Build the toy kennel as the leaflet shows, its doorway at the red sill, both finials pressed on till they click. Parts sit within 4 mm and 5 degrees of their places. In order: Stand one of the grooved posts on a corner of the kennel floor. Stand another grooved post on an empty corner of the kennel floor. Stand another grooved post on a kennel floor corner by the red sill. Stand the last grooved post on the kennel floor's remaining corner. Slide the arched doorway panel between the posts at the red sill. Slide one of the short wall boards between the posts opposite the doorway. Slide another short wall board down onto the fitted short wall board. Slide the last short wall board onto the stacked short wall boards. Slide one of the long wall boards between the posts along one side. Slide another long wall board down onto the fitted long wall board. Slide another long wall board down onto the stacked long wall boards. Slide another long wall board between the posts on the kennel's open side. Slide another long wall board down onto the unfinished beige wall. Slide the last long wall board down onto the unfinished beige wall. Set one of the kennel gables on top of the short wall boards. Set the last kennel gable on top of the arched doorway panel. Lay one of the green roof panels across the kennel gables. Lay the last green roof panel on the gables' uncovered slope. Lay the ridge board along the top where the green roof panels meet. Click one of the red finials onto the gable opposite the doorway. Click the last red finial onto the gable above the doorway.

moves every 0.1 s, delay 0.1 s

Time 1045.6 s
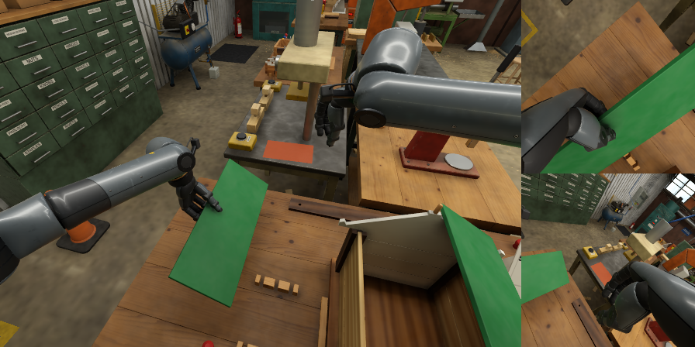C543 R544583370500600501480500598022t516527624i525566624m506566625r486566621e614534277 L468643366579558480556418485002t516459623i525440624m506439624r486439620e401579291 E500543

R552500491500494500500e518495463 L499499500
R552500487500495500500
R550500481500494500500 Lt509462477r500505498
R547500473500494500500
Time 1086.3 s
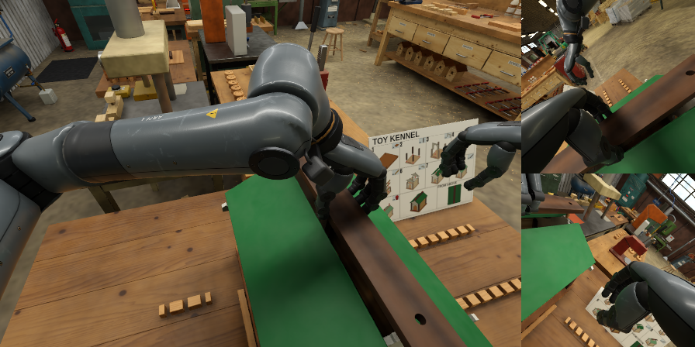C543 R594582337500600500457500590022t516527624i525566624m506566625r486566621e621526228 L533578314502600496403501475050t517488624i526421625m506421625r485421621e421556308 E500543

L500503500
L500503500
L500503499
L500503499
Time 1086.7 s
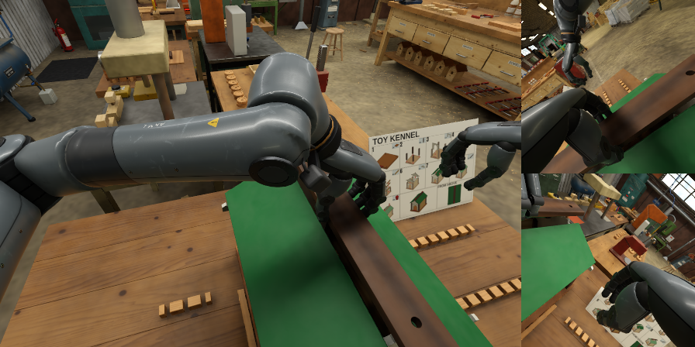C543 R594582337500600500457500590022t516527624i525566624m506566625r486566621e621526228 L533580314502600497403501476050t517488624i526421625m506421625r485421621e421557308 E500543

L500503500
L500503500
L500504500
L499504499
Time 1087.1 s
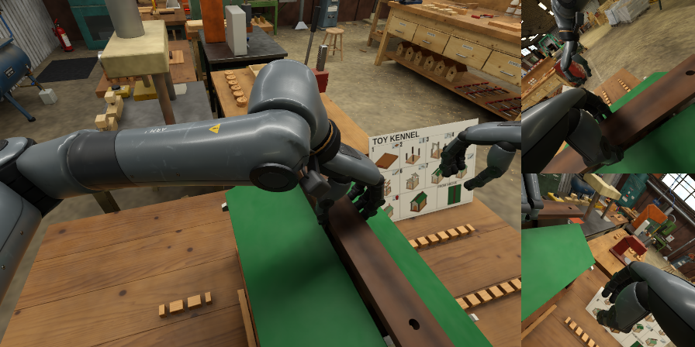C543 R594582337500600500457500590022t516527624i525566624m506566625r486566621e621526228 L533582314502600497403501476050t517488624i526421625m506421625r485421621e421558308 E500543

hold
L500499500501500500500
hold
L500499500
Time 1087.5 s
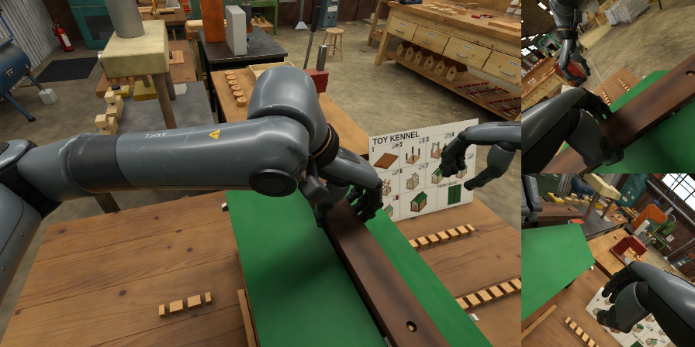C543 R594582337500600500457500590022t516527624i525566624m506566625r486566621e621526228 L533583314502600497403501476050t517488624i526421625m506421625r485421621e421558308 E500543

L500500500
L500504500
L500508499
L500510499
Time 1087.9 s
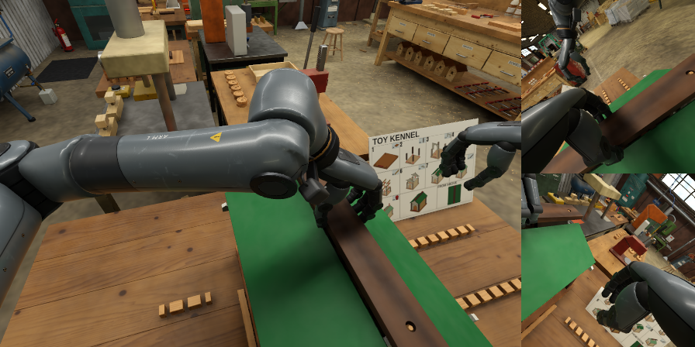C543 R594582337500600500457500590022t516527624i525566624m506566625r486566621e621526228 L533585314502600497403501476050t517488624i526421625m506421625r485421621e421560308 E500543

L499508499
L499504500
hold
hold
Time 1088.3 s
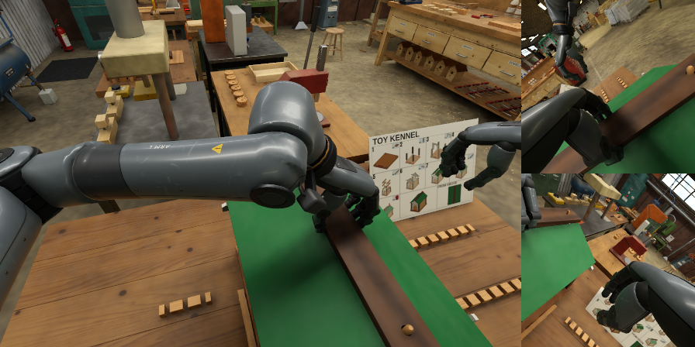C543 R594582337500600500457500590022t516527624i525566624m506566625r486566621e621526228 L533587314502600497403501476050t517488624i526421625m506421625r485421621e420561308 E500543

L500500499
L500501499t501481498i500510499m500507499
Lt500494500i500503500m500502500r500501500
Lt500501500i500499500m500499500r500499500
Lt500501500i500499500m500499500r500498500
Lt500501500i500498500m500498500r500498500
Lt500502500i500498500m500498500r500497500
Lt500505500i501494500m500494500r499494500
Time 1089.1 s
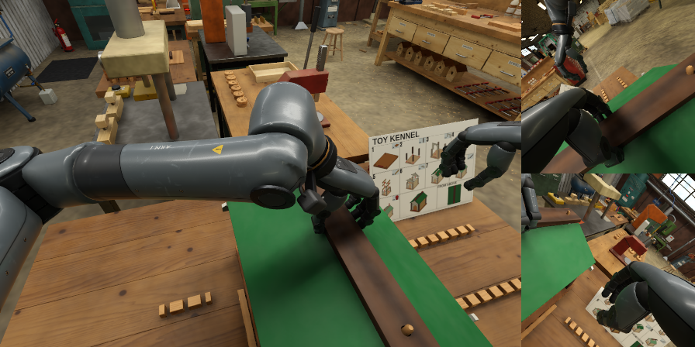C543 R594582337500600500457500590022t516527624i525566624m506566625r486566621e621526228 L533587313502600497403501476055t516491624i527419625m506419625r484419621e420561308 E500543

Lt500506500i501493500m500492500r499492500
Lt500504500
hold
hold
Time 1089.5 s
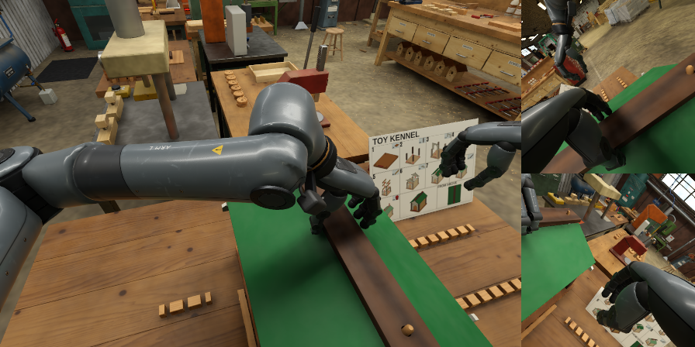C543 R594582337500600500457500590022t516527624i525566624m506566625r486566621e621526228 L533587313502600497403501476068t516496624i527412625m506411625r484411621e420561308 E500543

hold
L500487501t500499500
L498475503
L489473511500498500500
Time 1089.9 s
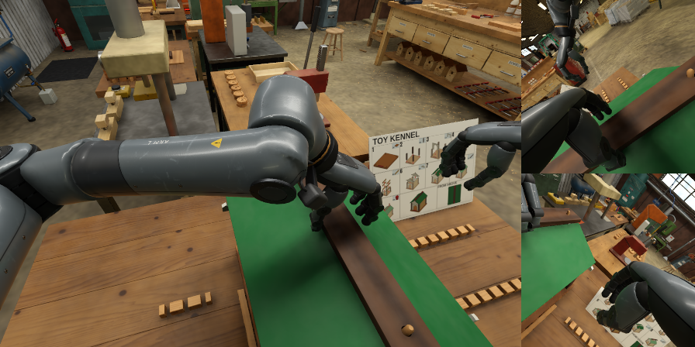C543 R594582337500600500457500590022t516527624i525566624m506566625r486566621e621526228 L533582314502600497403501476068t516496624i527412625m506411625r484411621e421558308 E500543

L478477522500495500500
L468487532500492500500
L462495538500491501500e474496488
L460500539500491501500e473496486
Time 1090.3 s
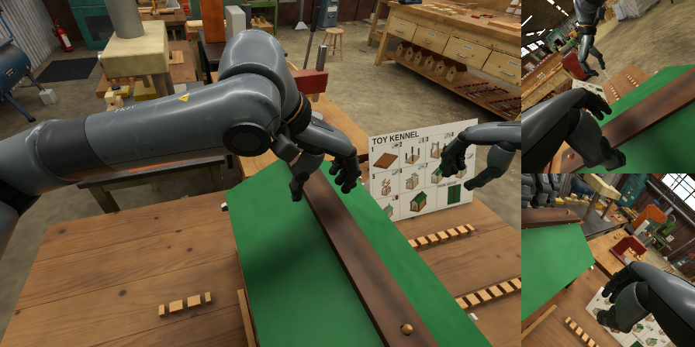C543 R594582337500600500457500590022t516527624i525566624m506566625r486566621e621526228 L521576326502600498406501466068t516495624i527412625m506411625r484411621e412556304 E500543

L459500538501490500500
L456500534501490501500
L453500529500490501500
L449500523500490501500
